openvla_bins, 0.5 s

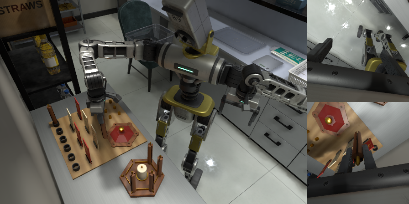R -226 71 969, -3 73 69, 6 69 -72, 23. L 331 61 902, -3 72 69, -88 -35 33, 110. Base. Camera 1010, 3 -72 -69

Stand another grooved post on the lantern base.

204 183 131 129 116 116 0 128 128 128 128 128 128 255 128 128 128
